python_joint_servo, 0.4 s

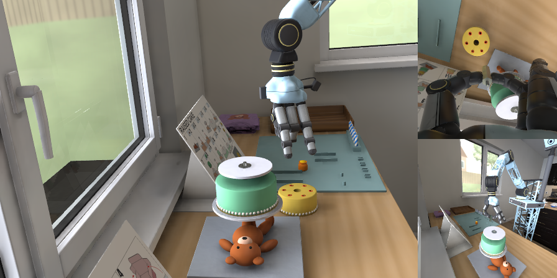R joints -11 42 30 94 -21 50 -83, 658 384 1008, -3 4 -100, -66 75 5, 11, tips 0 -20 157, 30 102 174, 0 15 160, -30 95 176. Torso joints 557. Camera 235 1447 1398, 51 -81 -31, -86 -51 -9
arm.servo_j([-0.190, 0.725, 0.518, 1.647, -0.370, 0.875, -1.449])
arm.gripper.move(0.011)
arm.move_thumb(0.000, -0.020, 0.157)
arm.move_index(0.030, 0.102, 0.174)
arm.move_middle(0.000, 0.015, 0.160)
arm.move_ring(-0.030, 0.095, 0.176)
torso.move(0.557)

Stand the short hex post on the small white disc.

arm.servo_j([-0.247, 0.797, 0.592, 1.462, -0.430, 1.026, -1.670])
arm.gripper.move(0.000)
arm.move_thumb(0.000, -0.013, 0.154)
arm.move_index(0.030, 0.109, 0.169)
arm.move_middle(0.000, 0.005, 0.154)
